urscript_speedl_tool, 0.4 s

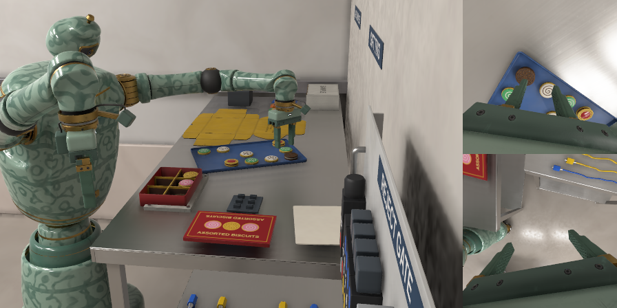R -277 382 862, 0 100 1, 26 1 -96, 110. L 167 581 1644, 0 100 -2, -82 -1 -57, 50. Base. Camera 651, -1 35 94, 100 3 0

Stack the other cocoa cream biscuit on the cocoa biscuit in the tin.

speedl(in_tool([0.000, 0.000, 0.000, 0.00, 0.00, 0.00]), a=5) # right
rq_move(0) # right
speedl(in_tool([-0.008, -0.074, 0.038, 0.00, 0.00, 0.00]), a=5) # left
rq_move(139) # left
set_base([0.000, 0.000, 0.000])
